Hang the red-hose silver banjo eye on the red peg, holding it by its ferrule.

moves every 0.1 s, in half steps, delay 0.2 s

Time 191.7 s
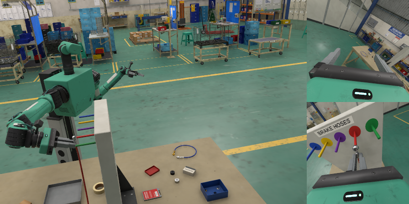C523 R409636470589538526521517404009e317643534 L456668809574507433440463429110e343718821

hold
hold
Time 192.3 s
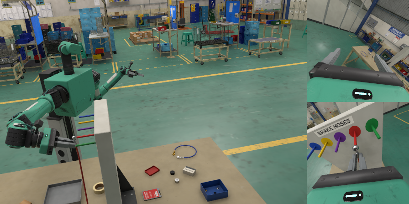C523 R409636470589538526521517404009e317643534 L456668809574507433440463429110e343718821

hold
hold
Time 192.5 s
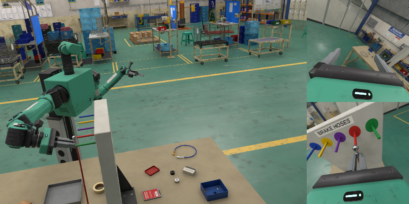C523 R409636470589538526521517404009e317643534 L456668809574507433440463429110e343718821

hold
hold
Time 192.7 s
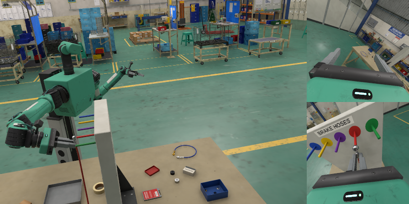C523 R409636470589538526521517404009e317643534 L456668809574507433440463429110e343718821

R500496503
R504496502
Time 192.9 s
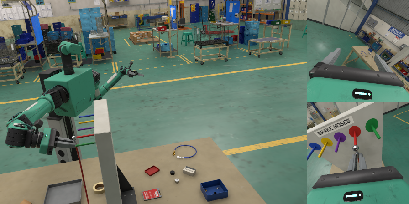C523 R409636470589538526521517404009e317643534 L456668809574507433440463429110e343718821

R508496504
R508496504
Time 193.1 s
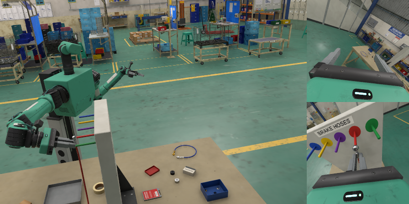C523 R409636470589538526521517404009e317642534 L456668809574507433440463429110e343718821

R506496505
R506496505
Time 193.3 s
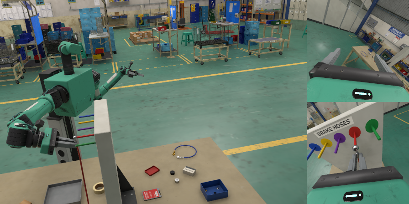C523 R410636470589538526521517404009e318642534 L456668809574507433440463429110e343718821

hold
hold
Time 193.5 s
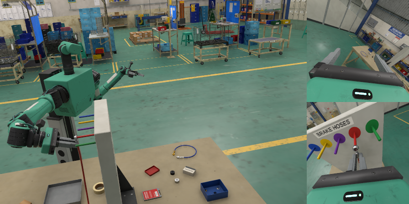C523 R411636470589538526521517404009e319642534 L456668809574507433440463429110e343718821

hold
hold
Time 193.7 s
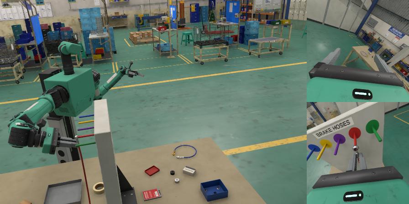C523 R412636470589538526521517404009e319642534 L456668809574507433440463429110e343718821

hold
hold
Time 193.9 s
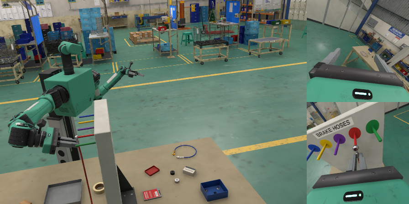C523 R412636470589538526521517404009e319642534 L456668809574507433440463429110e343718821

hold
hold
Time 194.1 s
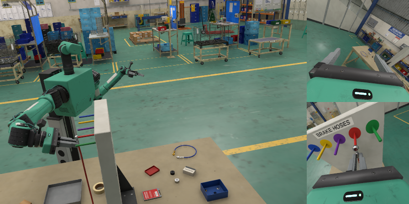C523 R412636470589538526521517404009e319642534 L456668809574507433440463429110e343718821

hold
hold
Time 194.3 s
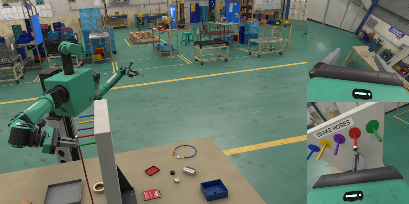C523 R412636470589538526521517404009e319642534 L456668809574507433440463429110e343718821

hold
hold
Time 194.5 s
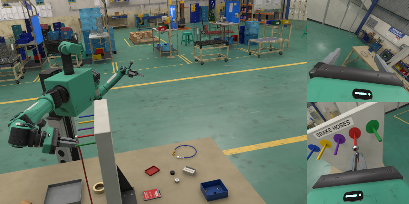C523 R412636470589538526521517404009e319642534 L456668809574507433440463429110e343718821

hold
hold
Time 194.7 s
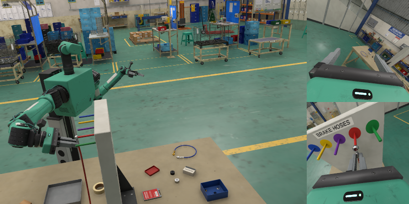C523 R412636470589538526521517404009e319642534 L456668809574507433440463429110e343718821

hold
hold
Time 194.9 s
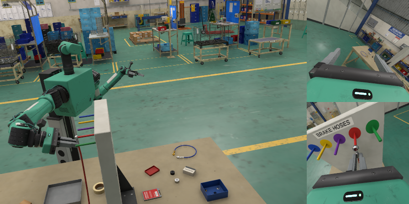C523 R412636470589538526521517404009e319642534 L456668809574507433440463429110e343718821

R506498505
R515498506
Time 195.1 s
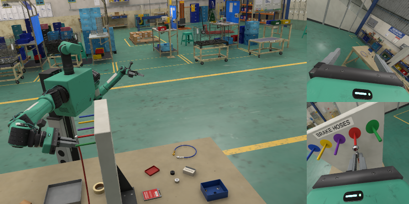C523 R412636470589538526521517404009e319642534 L456668809574507433440463429110e343718821

R522496509
R524496509
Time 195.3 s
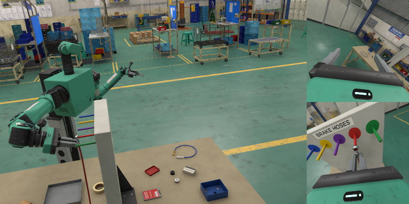C523 R413636471589538526521517404009e319642534 L456668809574507433440463429110e343718821

R527498509
R527498509
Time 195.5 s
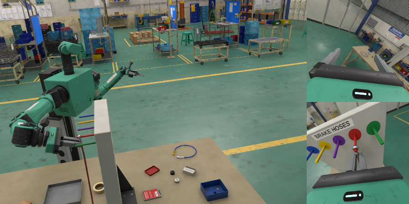C523 R415636471589538526521517404009e321642534 L456668809574507433440463429110e343718821

R523498507
R518496507
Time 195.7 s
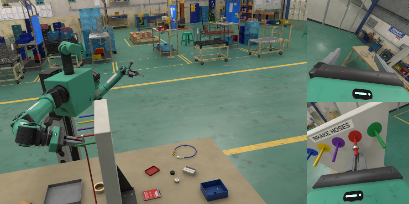C523 R418636472589538526521517404009e322642534 L456668809574507433440463429110e343718821

hold
hold
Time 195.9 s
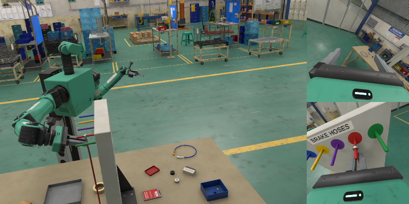C523 R421636472589538526521517404009e324642534 L456668809574507433440463429110e343718821

hold
hold
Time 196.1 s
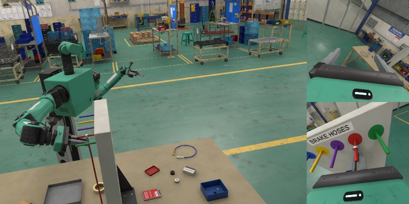C523 R422636473589538526521517404009e325642534 L456668809574507433440463429110e343718821

R500498503
hold
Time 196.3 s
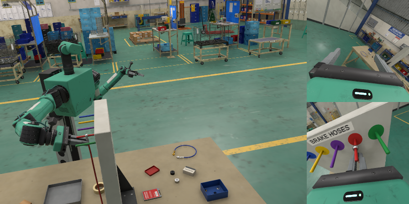C523 R422636473589538526521517404009e325642534 L456668809574507433440463429110e343718821

hold
hold
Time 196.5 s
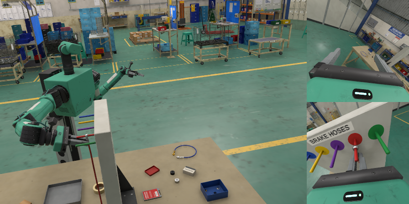C523 R422636473589538526521517404009e325642534 L456668809574507433440463429110e343718821

hold
hold
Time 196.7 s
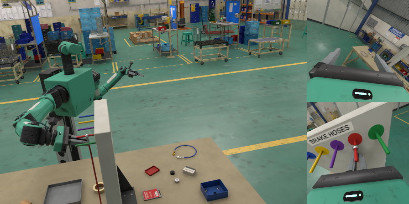C523 R422636473589538526521517404009e325642534 L456668809574507433440463429110e343718821

hold
hold
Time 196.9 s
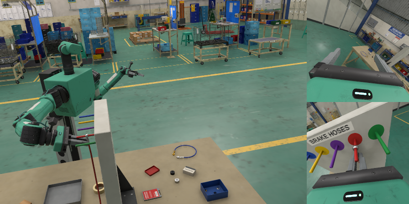C523 R422636473589538526521517404009e325642534 L456668809574507433440463429110e343718821

hold
hold
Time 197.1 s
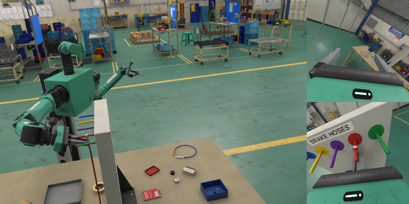C523 R422636473589538526521517404009e325642534 L456668809574507433440463429110e343718821

R497496502500500500531
hold
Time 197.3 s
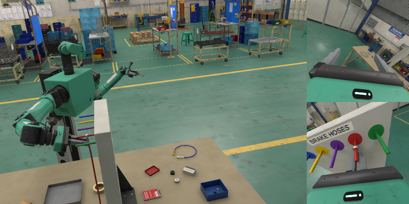C523 R422636473589538526521517404009e325642534 L456668809574507433440463429110e343718821

hold
R500498503
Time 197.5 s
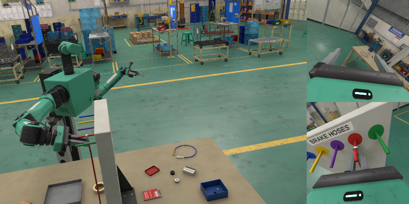C523 R422636473589538526521517404025e325642534 L456668809574507433440463429110e343718821

R494496502
R468492494
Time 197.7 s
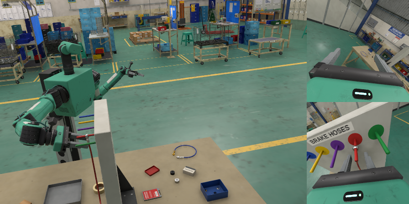C523 R422636473589538526521517404040e325642534 L456668809574507433440463429110e343718821

R436484486
R406478479
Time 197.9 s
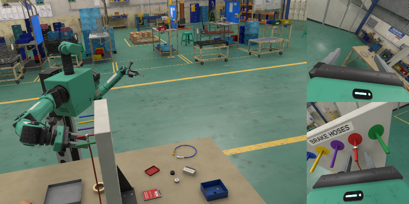C523 R421636473589538526521517404040e325642534 L456668809574507433440463429110e343718821

R395474478
R406478479
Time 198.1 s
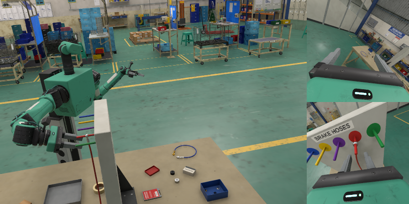C523 R414635471589538526521517404040e322642534 L456668809574507433440463429110e343718821

R431482485
R462490494
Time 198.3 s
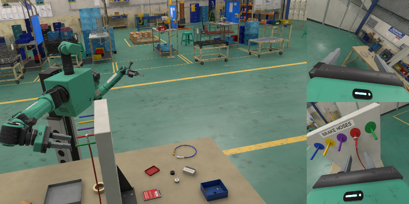C523 R402632468589538526521517404040e317641534 L455668809574507433440463429110e343718821

hold
hold
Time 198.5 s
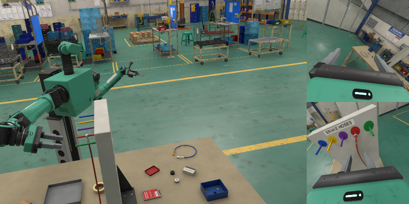C523 R396631466589538526521517404040e316640534 L456668809574507433440463429110e343718821

hold
hold
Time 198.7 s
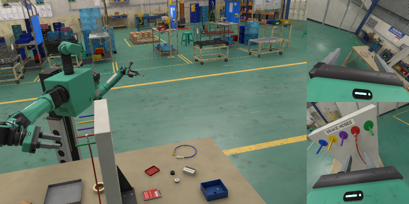C523 R396631466589538526521517404040e315640534 L456668809574507433440463429110e343718821

hold
hold
